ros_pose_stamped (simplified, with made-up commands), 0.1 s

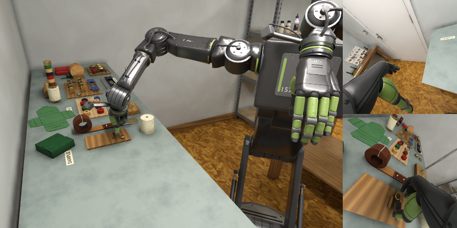R 192 -660 880, -1 0 -100, -80 -60 1, 16, tips 17 25 106, 17 69 108, 6 43 74, -10 40 66, -21 39 59. L 422 -65 1149, 0 0 -100, -100 0 0, 96, tips 15 12 123, 21 -106 124, 4 -106 125, -13 -107 122, -28 -104 102. Base. Camera 941 -174 1400, -85 -28 -45, -32 95 1
right_pose: {position: {x: 0.1918, y: -0.6597, z: 0.8805}, orientation: {x: 0.895, y: -0.446, z: -0.004, w: 0.003}}
right_gripper: {position: 0.0164}
right_thumb: {thumb_x: 0.0170, thumb_y: 0.0249, thumb_z: 0.1064}
right_index: {index_x: 0.0169, index_y: 0.0691, index_z: 0.1078}
right_middle: {middle_x: 0.0061, middle_y: 0.0435, middle_z: 0.0740}
right_ring: {ring_x: -0.0098, ring_y: 0.0404, ring_z: 0.0658}
right_little: {little_x: -0.0213, little_y: 0.0391, little_z: 0.0595}
left_pose: {position: {x: 0.4219, y: -0.0649, z: 1.1494}, orientation: {x: 0.708, y: -0.707, z: -0.001, w: 0.000}}
left_gripper: {position: 0.0960}
left_thumb: {thumb_x: 0.0150, thumb_y: 0.0120, thumb_z: 0.1231}
left_index: {index_x: 0.0211, index_y: -0.1056, index_z: 0.1242}
left_middle: {middle_x: 0.0040, middle_y: -0.1062, middle_z: 0.1253}
left_ring: {ring_x: -0.0126, ring_y: -0.1069, ring_z: 0.1215}
left_little: {little_x: -0.0281, little_y: -0.1044, little_z: 0.1022}
base: {forward: 0.0000, left: 0.0000, turn_left: 0.000}

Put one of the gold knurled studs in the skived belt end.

right_pose: {position: {x: 0.1897, y: -0.6608, z: 0.8690}, orientation: {x: 0.893, y: -0.450, z: -0.004, w: 0.003}}
right_thumb: {thumb_x: 0.0163, thumb_y: 0.0248, thumb_z: 0.1062}
right_index: {index_x: 0.0166, index_y: 0.0690, index_z: 0.1077}
right_middle: {middle_x: 0.0061, middle_y: 0.0435, middle_z: 0.0741}
right_ring: {ring_x: -0.0098, ring_y: 0.0404, ring_z: 0.0659}
right_little: {little_x: -0.0210, little_y: 0.0391, little_z: 0.0595}
left_pose: {position: {x: 0.4218, y: -0.0650, z: 1.1494}, orientation: {x: 0.708, y: -0.707, z: -0.001, w: 0.000}}
base: {forward: 0.0001, left: 0.0001, turn_left: 0.000}
